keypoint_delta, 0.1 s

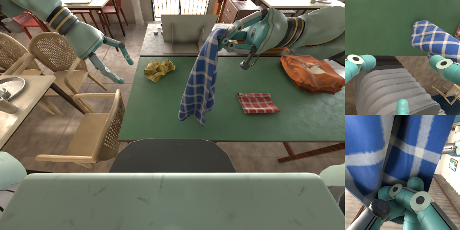R 107 139 320, -100 4 4, -5 -47 -88, 31, tips 0 19 134, -5 -22 135, 28 0 129. L -180 261 337, 50 87 -1, 62 -35 71, 80, tips 0 48 147, 41 -24 147, -42 -24 147. Base. Head 0 58. Camera 1389, 0 85 53, 100 0 0

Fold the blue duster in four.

R500500500501508515499492485t500505495i474504481m502483490 L500500500503498503497502497t500500500i500500500m500500500 B500500500 E499499
